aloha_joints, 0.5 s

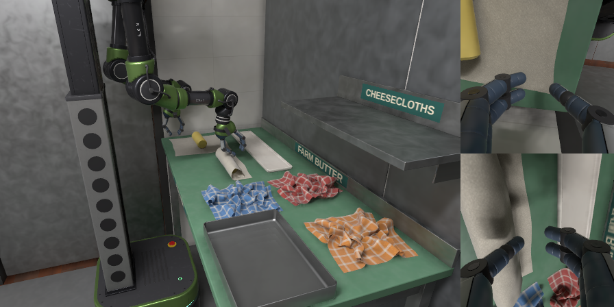R joints -18 -5 88 3 -92 18, 452 -116 880, 50 0 -87, 87 0 50, 26, tips 0 -25 147, 12 18 146, -12 18 146. L joints 21 -20 95 -13 -109 -21, 239 302 851, 6 0 -100, -100 0 -6, 29, tips 0 24 146, 12 -22 147, -12 -23 147. Torso joints 827. Base. Camera 36 -1312 1393, 28 88 -39, 95 -31 -1
[0.364, -0.344, 1.653, -0.222, -1.910, -0.370, 0.23, 0.000, 0.024, 0.146, 0.012, -0.022, 0.147, -0.012, -0.023, 0.147, -0.317, -0.091, 1.528, 0.052, -1.607, 0.312, 0.21, 0.000, -0.025, 0.147, 0.012, 0.018, 0.146, -0.012, 0.018, 0.146, 0.827, 0.000, 0.000, 0.000]

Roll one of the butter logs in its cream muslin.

[0.364, -0.343, 1.652, -0.222, -1.909, -0.370, 0.23, 0.000, 0.024, 0.146, 0.012, -0.022, 0.147, -0.012, -0.022, 0.147, -0.367, -0.209, 1.648, 0.060, -1.603, 0.361, 0.16, 0.000, -0.019, 0.146, 0.012, 0.018, 0.146, -0.012, 0.018, 0.146, 0.827, 0.000, 0.000, 0.000]
